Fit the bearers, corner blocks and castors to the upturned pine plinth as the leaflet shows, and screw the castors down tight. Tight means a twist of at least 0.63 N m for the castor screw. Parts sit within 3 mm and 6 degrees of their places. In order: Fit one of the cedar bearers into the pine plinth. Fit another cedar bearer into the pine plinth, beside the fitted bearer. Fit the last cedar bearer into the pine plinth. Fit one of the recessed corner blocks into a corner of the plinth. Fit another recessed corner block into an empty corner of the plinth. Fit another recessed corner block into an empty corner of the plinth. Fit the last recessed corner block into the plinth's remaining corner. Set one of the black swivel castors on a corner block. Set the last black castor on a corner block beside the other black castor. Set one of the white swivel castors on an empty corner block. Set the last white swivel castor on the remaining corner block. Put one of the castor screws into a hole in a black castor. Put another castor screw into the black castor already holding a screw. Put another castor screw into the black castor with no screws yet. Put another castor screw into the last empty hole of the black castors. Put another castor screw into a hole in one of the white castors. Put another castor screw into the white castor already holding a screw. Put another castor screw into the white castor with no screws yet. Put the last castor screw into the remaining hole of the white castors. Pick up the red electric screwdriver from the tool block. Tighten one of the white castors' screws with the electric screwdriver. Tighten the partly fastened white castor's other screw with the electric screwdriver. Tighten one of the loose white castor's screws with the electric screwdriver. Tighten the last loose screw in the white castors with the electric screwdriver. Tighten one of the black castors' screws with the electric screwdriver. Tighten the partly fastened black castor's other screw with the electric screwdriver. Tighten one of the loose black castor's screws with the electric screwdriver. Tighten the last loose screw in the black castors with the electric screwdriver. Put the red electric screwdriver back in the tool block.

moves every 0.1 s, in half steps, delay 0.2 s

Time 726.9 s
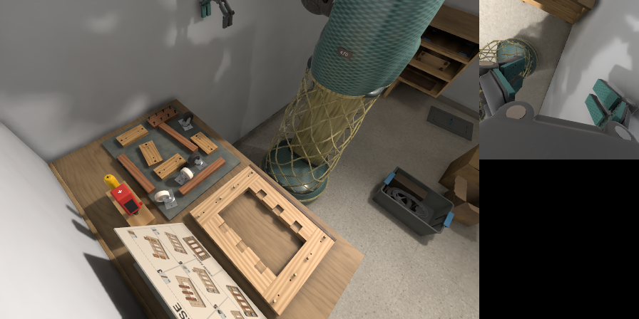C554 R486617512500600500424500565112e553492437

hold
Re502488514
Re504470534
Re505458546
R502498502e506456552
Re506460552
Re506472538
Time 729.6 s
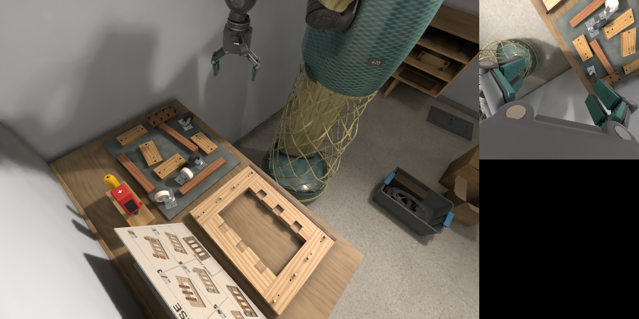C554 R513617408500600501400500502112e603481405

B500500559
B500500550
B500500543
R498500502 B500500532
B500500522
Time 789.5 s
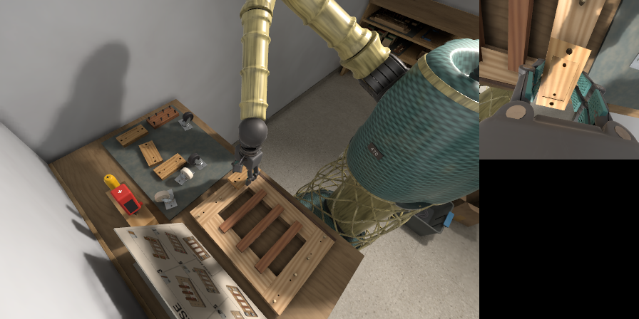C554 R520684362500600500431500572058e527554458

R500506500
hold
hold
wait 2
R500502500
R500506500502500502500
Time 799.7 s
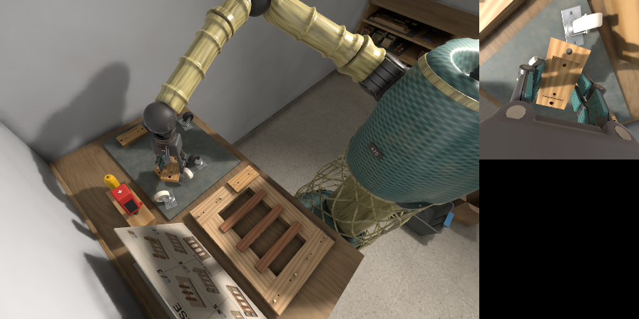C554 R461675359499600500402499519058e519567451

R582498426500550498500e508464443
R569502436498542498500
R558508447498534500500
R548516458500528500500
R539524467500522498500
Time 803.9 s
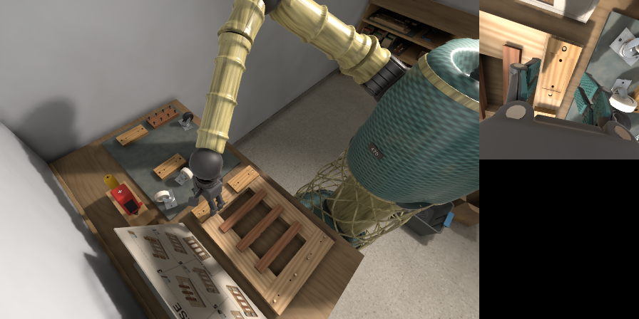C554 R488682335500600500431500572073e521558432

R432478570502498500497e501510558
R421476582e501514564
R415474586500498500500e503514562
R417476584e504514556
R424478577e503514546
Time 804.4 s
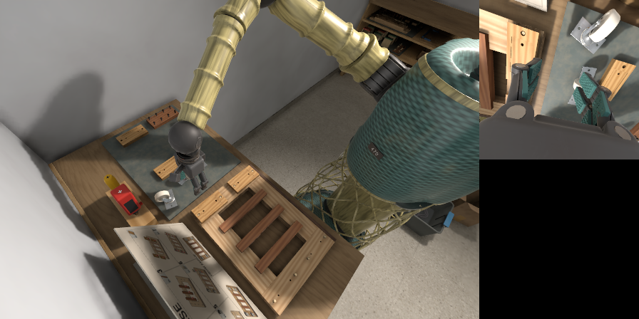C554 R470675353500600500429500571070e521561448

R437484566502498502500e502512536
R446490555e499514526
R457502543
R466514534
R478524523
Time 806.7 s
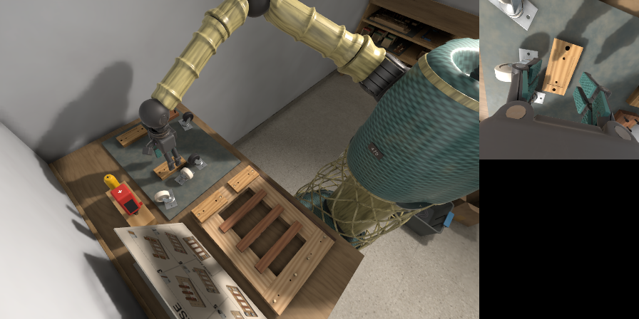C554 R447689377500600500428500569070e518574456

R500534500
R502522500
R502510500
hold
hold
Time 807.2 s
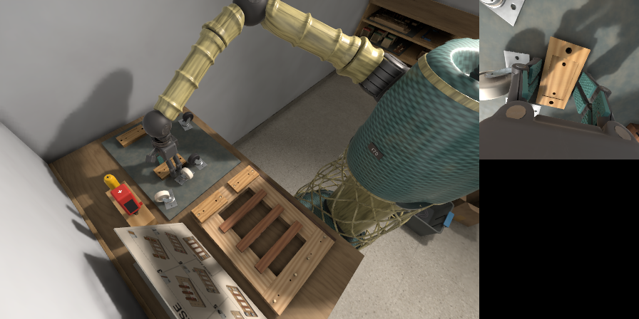C554 R447696377500600500428500569070e516578455

R500498498500500500460
R500498498500500500460
R502498500500500500460
hold
hold
R500500498
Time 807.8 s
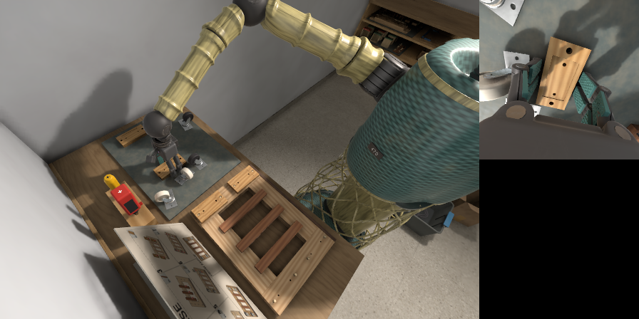C554 R447696377500600500428500569070e516578455

R500500498500500500460
R500500498500500500490
R500500500500500500490
R502500500500500500490
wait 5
R500486500
R500470500
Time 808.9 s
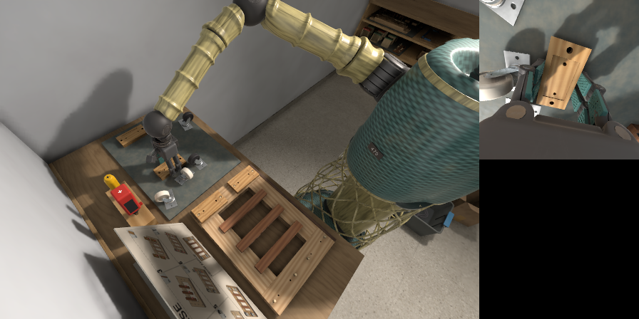C554 R447696377500600500428500569058e516578455

R500440498
R504418496e518460514
R513408488e519454512
R524414479e519456506
R536434462e515460494
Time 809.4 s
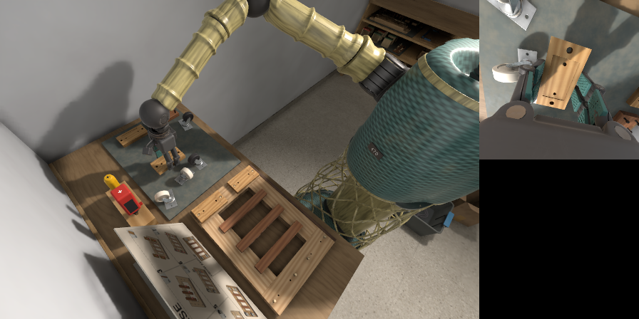C554 R448680376500600499428500569058e520570458

R547458450e510466483
R559480435502502500500e505472471
R572494425500502500500
R585506414
R588508409e500478444
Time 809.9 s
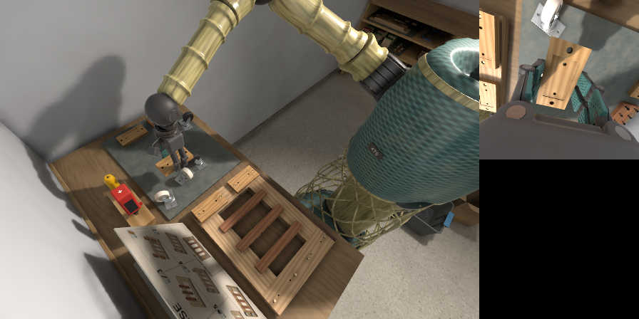C554 R461670362499600500428499570058e522561452

R592508403e499482438
R592510405e500482434
R592510405500502498500e504482427
R592508405e505484425
R592508405e507486421
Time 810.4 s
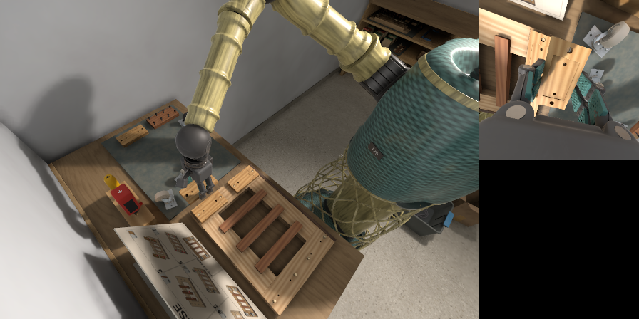C554 R486673337500600500429499570058e523555434

R592510407498500500500e509488418
R592510407e510490414
R590510407e514492412
R592510405e518494407
R592510405500502500500e519498405
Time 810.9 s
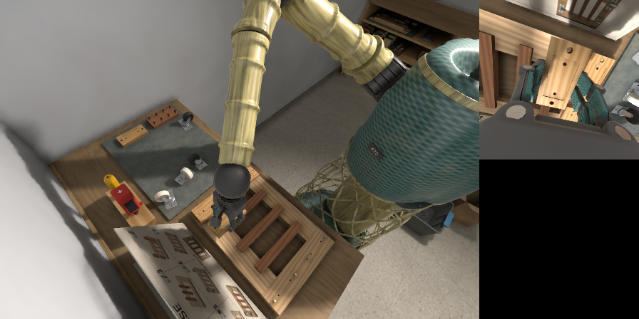C554 R510675312500600500429500571058e526551411

R590508407e524500407
R588510409e526502408
R583508416e529502416
R576506423e528504424
R565506432
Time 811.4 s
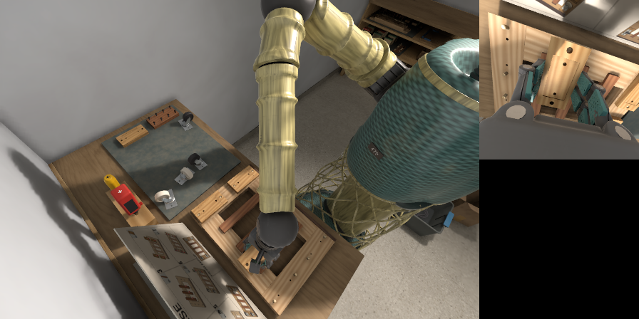C554 R534678287499600501430499571058e532551385

R556508441498502498500
R547510452
R538512461e514512460
R527514473e509514471
R518518482e505514477
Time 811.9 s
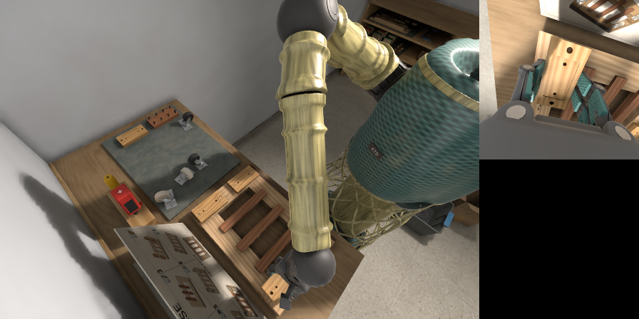C554 R548680272500600500431500572058e539553370

R509518491e502512486
R502514498e499508492
R500512500e500506496
R500508500e500504496
R500506500e500504498
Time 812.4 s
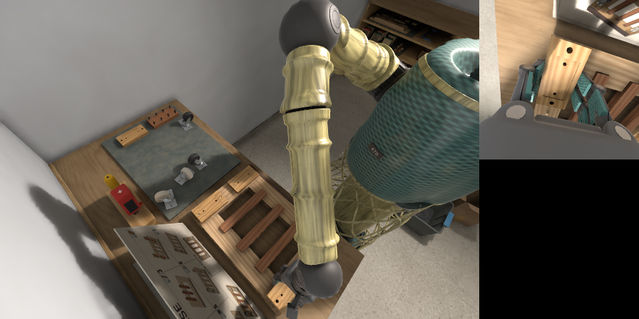C554 R551685270500600500431500572058e539556366

R500502500e500502498
Re500502498
hold
hold
hold
hold
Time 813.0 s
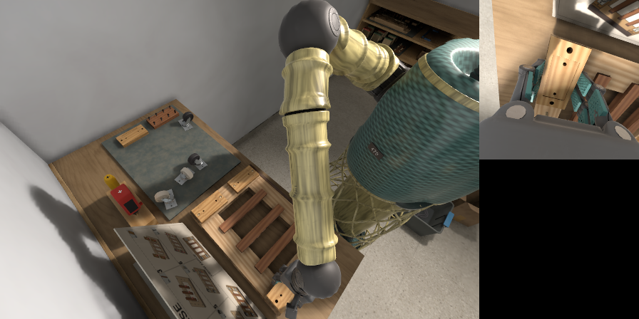C554 R551686270500600500431500572058e539556366

R500500502
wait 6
R500502500
R500504502498500502500
R502508502
R502508502
R500510502
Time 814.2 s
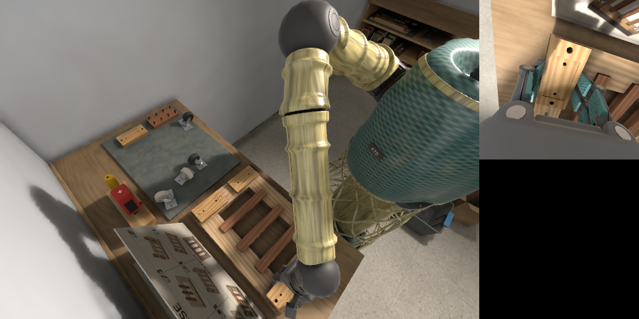C554 R551687270499600499431500572058e540556366

R498510500
R500512500
R500510500
R500510500
R500510500
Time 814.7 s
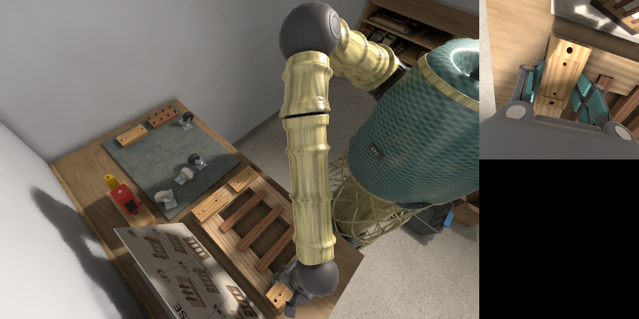C554 R551690270499600499431500572058e539557365

R502508500
hold
hold
R500500500
hold
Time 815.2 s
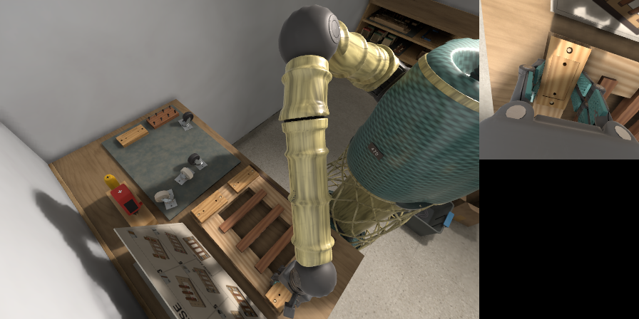C554 R551691270499600499431500572058e539558364

R500500500500500500500
hold
R500500500500500500516
hold
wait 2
R500494500
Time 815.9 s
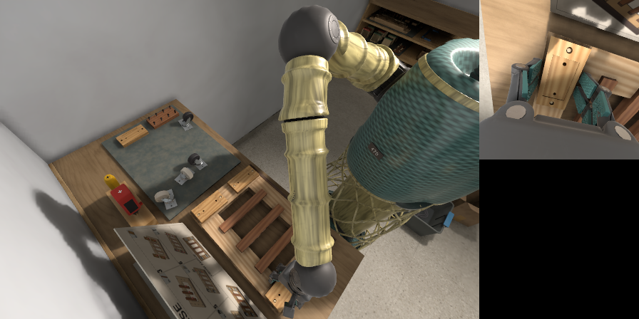C554 R551691270499600499431500572074e539558364

R502484500
R500470502498500500500
R493456511
R482454522e492474537
R472470537e485482546
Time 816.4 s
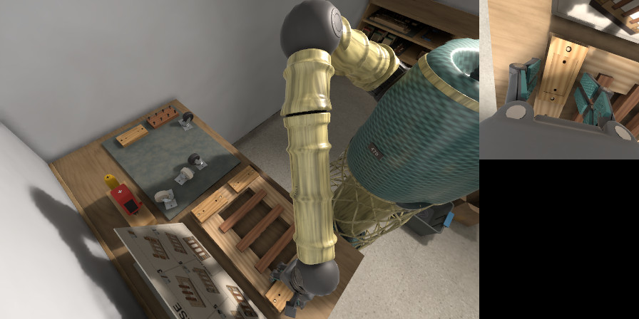C554 R550685271499600499431500572074e540554367

R462486553e480488553
R449494566e475490563
R441494581502498500500e470490576
R430496595e468492588
R423496603e469492598
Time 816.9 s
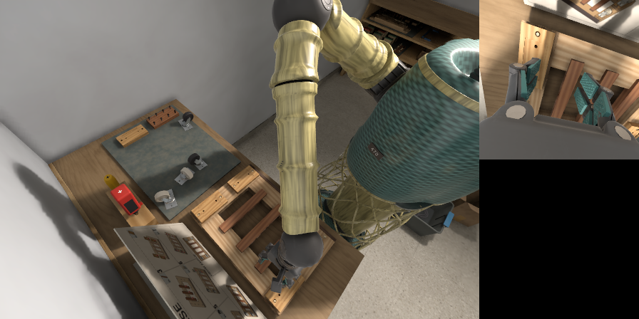C554 R539681286499600499430500572074e534550383

R418496606e470496604
R417494604e474498604
R415494604e478502603
R415494604502498500500e483506601
R413496601e487508598
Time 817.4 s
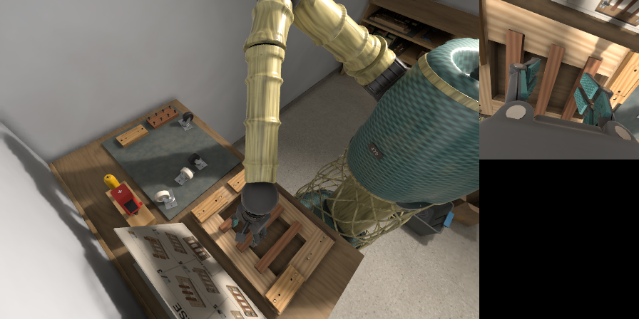C554 R517679314500600499430501571074e526549411

R411496601e489512596
R409494599e491514594
R408494597e494518587
R408494593e497520581
R406496593e498522575
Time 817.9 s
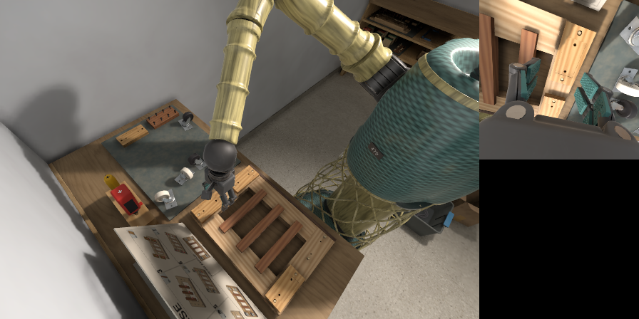C554 R493678341500600499429501571074e523553437

R404496594502498502500e498524569
R402494592e499526563
R401494586e498528553
R399496584e497530545
R395496583e494532535
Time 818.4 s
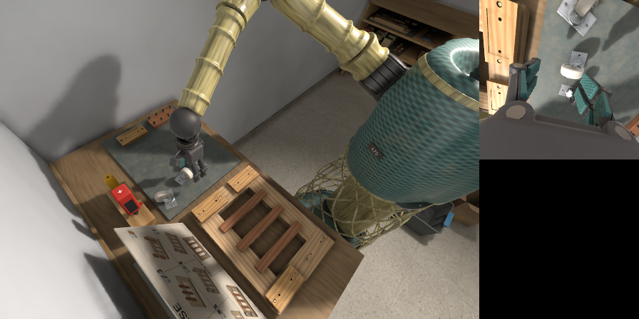C554 R467677366500600499428501570074e523561456

R394496581e493534525
R394496579e490536515
R392494577502498502500e487538508
R390494575e486540500
R392494573e483542490
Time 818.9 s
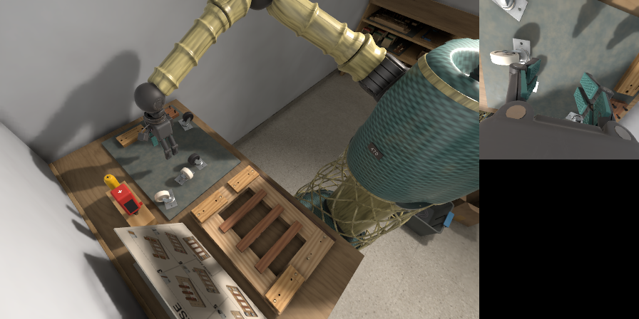C554 R438676388500600500428501569074e520571462

R395496570e480546482
R403496565
R416496556
R427496547500498502500
R440500539
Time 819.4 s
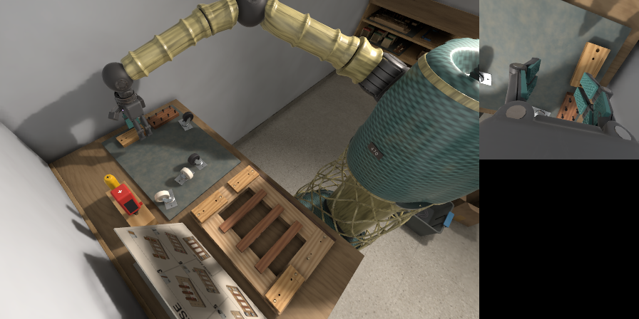C554 R411675407501600499428501569074e515583457

R453506528
R468512518
R479514508
R490514501
R500514498
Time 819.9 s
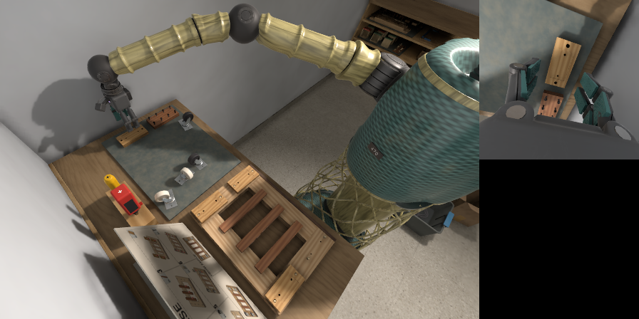C554 R399678415500600499427501569074e512592450

R502512498
R502508498
R502504498
hold
hold
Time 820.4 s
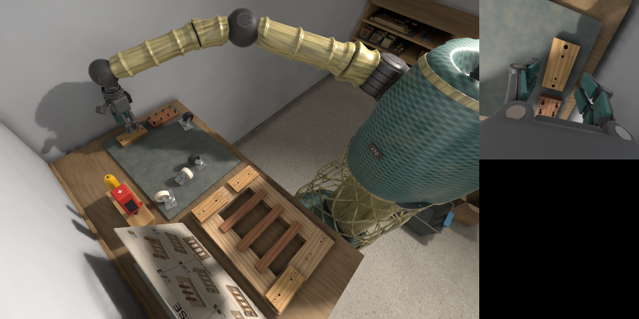C554 R399680415500600499427500569074e511594450

hold
hold
hold
hold
hold
R502498498
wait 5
R500506498
R500518498
R502536500e496522500
R502550500500502500500e496530500
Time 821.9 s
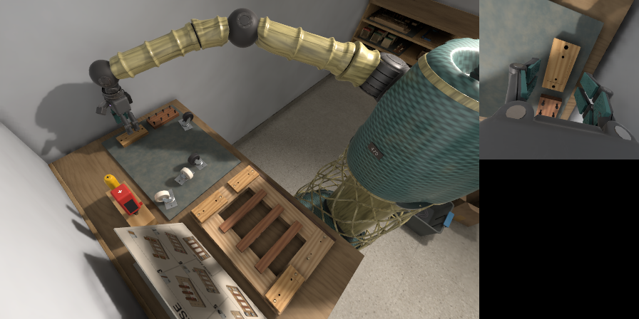C554 R399682415500600499427500569074e511595449

R500556500e498532496
R500548498e495530494
R502534500
R502520500
R500508500
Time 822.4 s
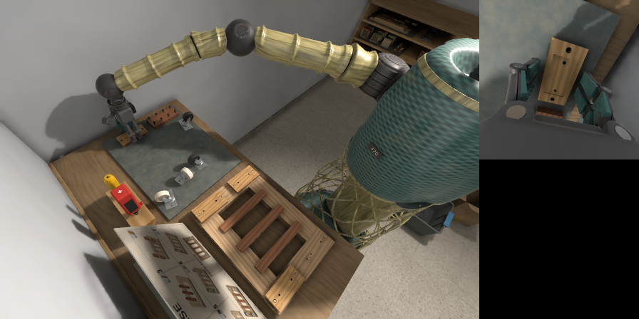C554 R400695415500600499428501569074e510602448

hold
hold
R502498498502500500460
R502498500502500500460
R502498498500500500460
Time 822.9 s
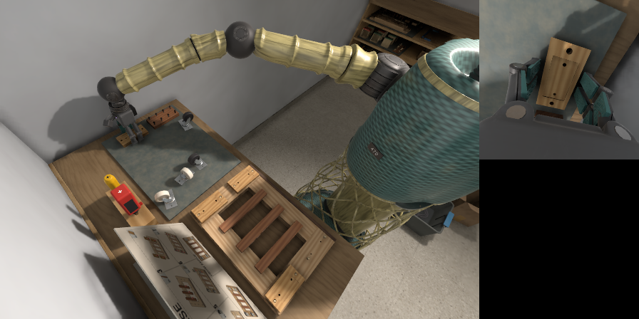C554 R400696415500600500428500569073e510603448

R502500500500500500460
R500500500500500500490
R500500500500500500490
R500500498500500502490
hold
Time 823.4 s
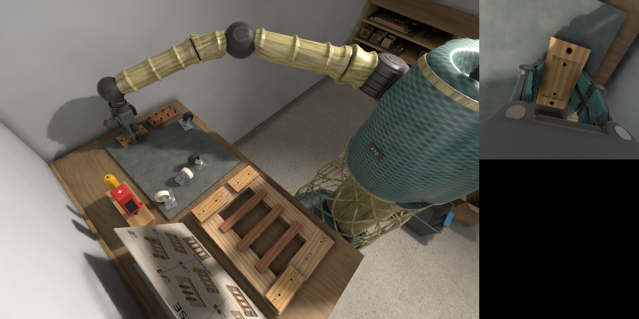C554 R400696415500600500428500569058e510603448

hold
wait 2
R502486500
R502470498
R507442495
R517422490
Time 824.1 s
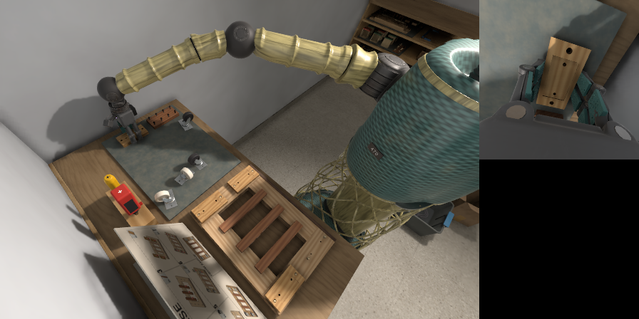C554 R400695415499600500428500569058e510601449

R532420480
R551434468500500498500e518438536
R569458456e523440542
R584476446e525442539
R599490436e524446533
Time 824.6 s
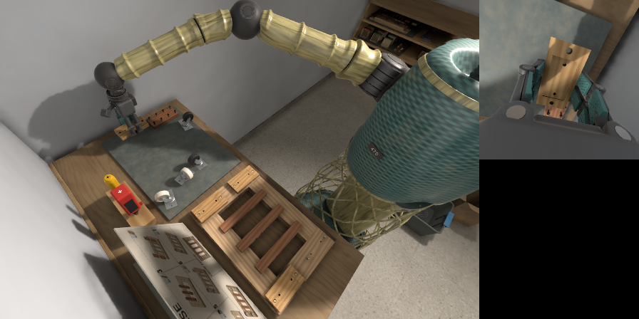C554 R410677408499600500428499569058e515584457

R607494431500502498500e523448528
R610498427e522452518
R611498429e519456510
R611498429e517460504
R613498429e516460498
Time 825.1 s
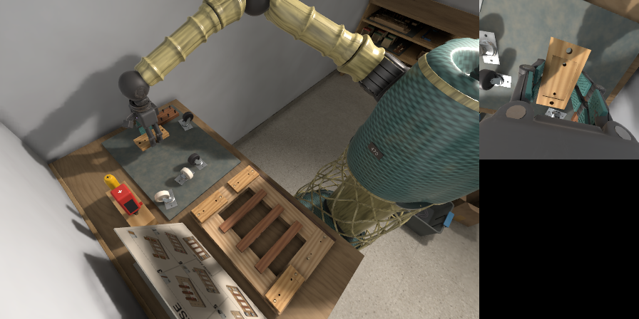C554 R435675392499600500429499570058e521570464

R612500427e513462488
R612498427e512462483
R612498427e509464477
R612500427498502498500e509466471
R610498427e508466463
